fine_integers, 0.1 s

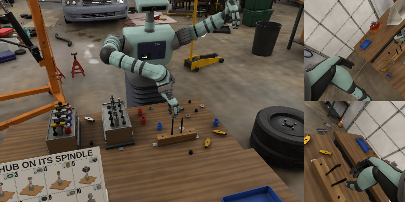R 647 -33 177, 0 0 -100, 96 27 0, 18, tips 13 24 105, 20 55 105, 5 55 105. L 458 318 536, 0 0 -100, -100 0 0, 81, tips 13 10 103, 18 -89 104, 3 -90 105. Base. Camera 1517 -355 834, -82 21 -53, 25 97 -1
64670,-3336,17746,-19004,-24995,-57,1820,1282,2411,10463,2012,5483,10511,504,5497,10517,45832,31794,53575,-22192,22213,-21,8060,1270,1034,10331,1783,-8904,10426,346,-8953,10525,0,0,0

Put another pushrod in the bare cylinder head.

64698,-3211,16489,-19004,-24995,-56,1806,1274,2421,10463,2009,5514,10496,501,5480,10510,45848,31806,53565,-22189,22209,-2,8060,1270,1034,10331,1783,-8904,10426,346,-8953,10525,-1,-5,-1
